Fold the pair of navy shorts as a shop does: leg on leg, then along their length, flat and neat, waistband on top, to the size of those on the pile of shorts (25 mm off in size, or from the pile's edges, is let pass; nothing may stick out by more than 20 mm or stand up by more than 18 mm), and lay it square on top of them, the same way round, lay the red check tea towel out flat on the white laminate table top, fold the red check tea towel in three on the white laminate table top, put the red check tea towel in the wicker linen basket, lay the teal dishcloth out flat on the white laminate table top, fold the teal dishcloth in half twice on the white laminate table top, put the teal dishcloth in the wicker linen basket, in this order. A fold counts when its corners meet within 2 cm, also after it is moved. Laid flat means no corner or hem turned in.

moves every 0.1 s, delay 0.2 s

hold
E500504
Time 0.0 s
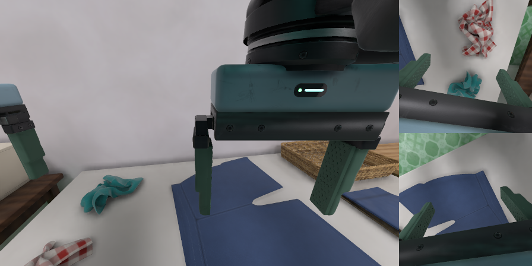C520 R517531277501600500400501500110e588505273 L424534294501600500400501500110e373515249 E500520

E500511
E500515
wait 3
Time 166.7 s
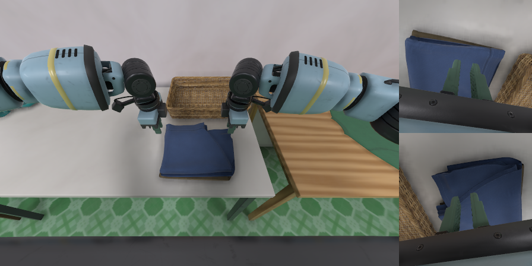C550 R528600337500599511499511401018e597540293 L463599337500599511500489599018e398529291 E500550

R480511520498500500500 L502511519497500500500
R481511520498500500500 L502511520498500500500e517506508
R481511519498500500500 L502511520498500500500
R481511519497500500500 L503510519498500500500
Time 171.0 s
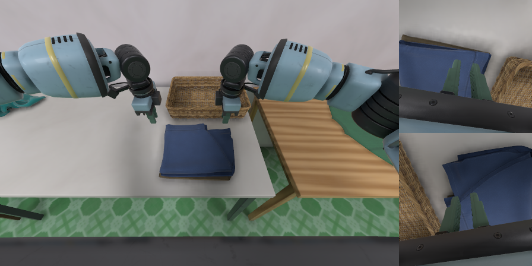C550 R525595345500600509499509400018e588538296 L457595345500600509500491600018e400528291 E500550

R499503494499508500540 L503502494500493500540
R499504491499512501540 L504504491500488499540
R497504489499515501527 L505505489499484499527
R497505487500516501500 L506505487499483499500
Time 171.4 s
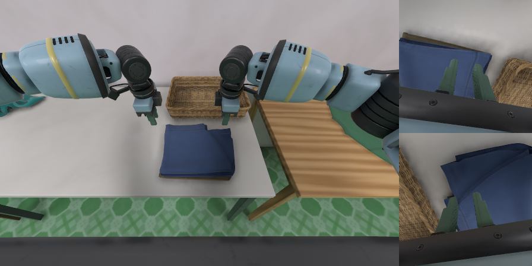C550 R525596344501600509494509401033e588538296 L458595344500600509496491600033e400528291 E500550

R497505487500516501500e502499499 L506505487500483499500
R498505487499517501500 L505505487500483499500
R497504488499517501500 L506505487499484499500
R497506487499517500500 L506506487499484499500
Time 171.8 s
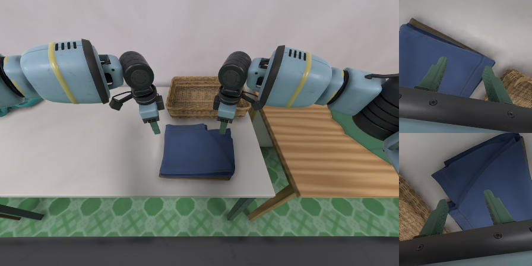C550 R523598339501600508471508405060e589540296 L460598339499600508471492595060e399529291 E500550

R497504488499517501500 L506504487499483499500e503496501
R497505487499516501500 L506504487499483499500e501497500
R497505487499516501500 L507504487499483499500e500500500
R497505487499517501500 L506505487499483499500e502500501
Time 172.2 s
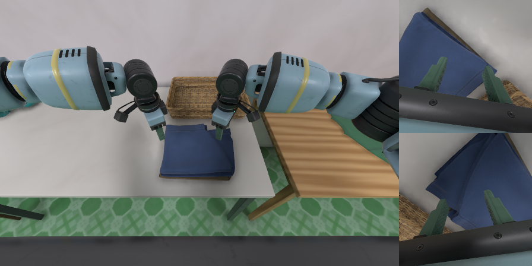C550 R522600333502600506447506415060e590541296 L463600333498600506448494585060e399529291 E500550

R497505487499517501500 L506506487499483500500e501502501
R497505487499517501500 L506505487500484500500e501502501
R497504487499517501500 L506505487500484499500e500500500
R497504488499517501500 L506504487499483499500
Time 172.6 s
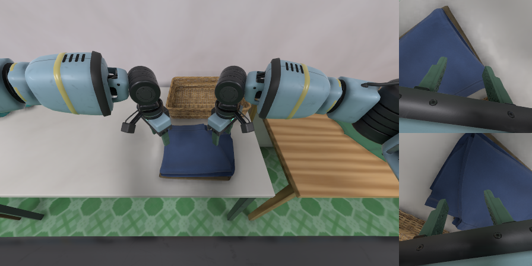C550 R521602327502600505428504431060e591542296 L466602328498600504428496569060e400529292 E500550

R497505488499516500500 L506504487499483499500
R497506487499516500500 L506506487499484499500
R497504487499517501500e501501500 L506505487499483499500
R497504487499517501500e501500500 L507505487499483499500
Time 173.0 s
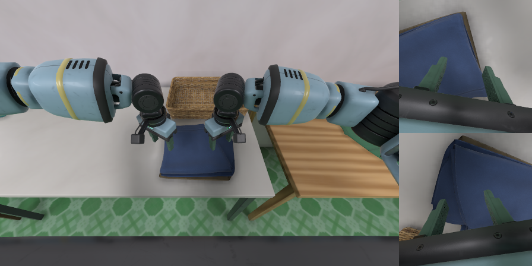C550 R520604323501600503414503449060e591544296 L468604323498600503415497552060e401529292 E500550

R497505487500517501500 L507504488500483499500
R497504490500517501500 L505504490500483499500
R498504492499516501500 L503504491499484499500e500499500
R498505493499515501500 L503504492499485499500e503499501
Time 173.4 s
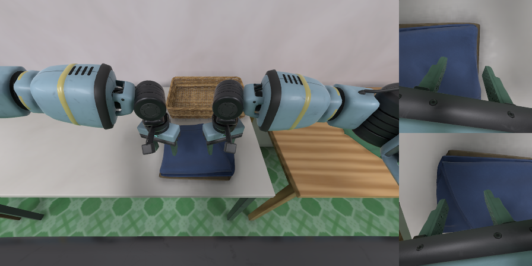C550 R518606316501600502403501475060e591544295 L471606316499600501403499526060e401530293 E500550

R498508492499514501500 L504507492500486499500e502501501
R499516492500509500500 L504516492500491499500
R499525492500503500500 L504525493
R498530495 L502530495
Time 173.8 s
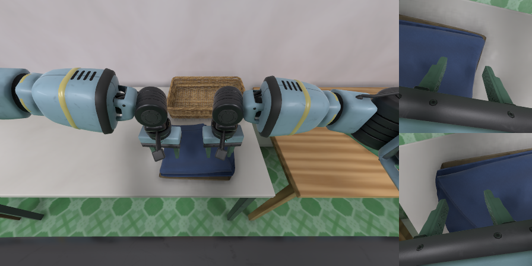C550 R517608313500600500400500496060e591546295 L472607313500600500400500506060e402530293 E500550

R499529499 L501530498
R500525500 L500525500
R500518500 L500518501
R500509500 L500509501
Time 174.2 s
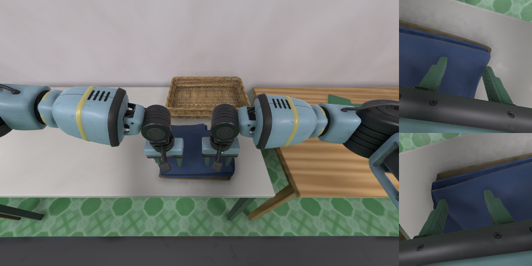C550 R516620311500600500400500501060e591553295 L473620310500600500400500500060e403537294 E500550

hold
hold
hold
R501504500 L499503500
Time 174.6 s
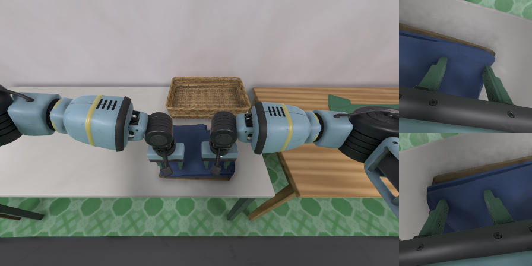C550 R516624311499600500400499501060e590556294 L474625311500600500400500500060e404540295 E500550

R501505500 L499504500
R501505500
R502504500500500499497
R502503500500500499509e498497501
L500502500500500501500
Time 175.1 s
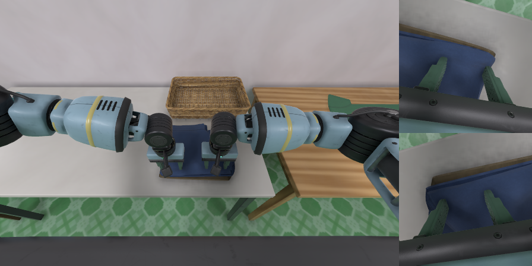C550 R516625311499600500400499501061e590556294 L474625311501600500400501500060e404541295 E500550

R502503500
hold
hold
R502495500 L499495500e500493500
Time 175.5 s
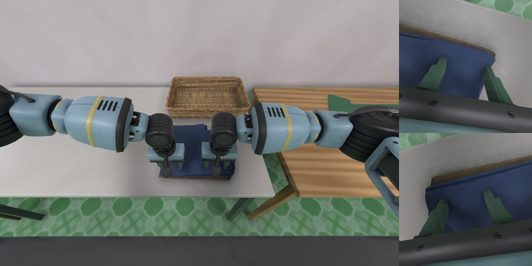C550 R516625311498600501400498501060e590555295 L474625311501600500400501500060e404541295 E500550

R502486500 L499486500
R503475500 L499474500
R505468499 L498467500
R514468499 L494469499
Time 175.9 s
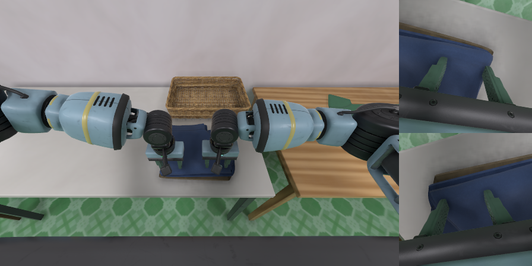C550 R516622311499600500400499501060e591554294 L473622310500600500400500500060e404538295 E500550

R523473498 L490474499
R529478498e526484489 L487477499e486485491
R530480499 L486479498e485486490
R531480498 L485480498e486488490
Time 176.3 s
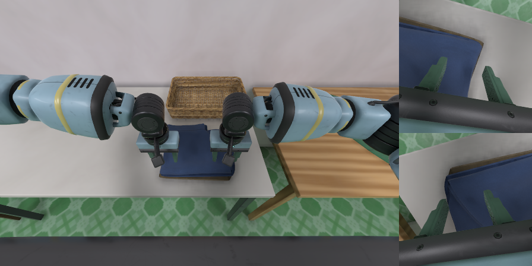C550 R524608310499600501400499501060e597547293 L470608310500600500400500500060e400532292 E500550

R531480498 L485481498
R531480498 L486480499
R531480498 L486480499
R532481498 L485481498
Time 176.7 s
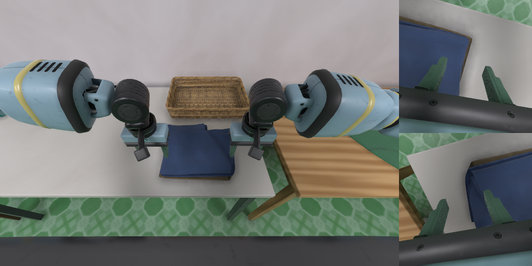C550 R535601309499600501400499501060e609542286 L465601309500600500400500501060e393526288 E500550

R531480498 L485481498
R531480498 L486480498
R531481499 L486480499
R531481498e518491479 L485480498
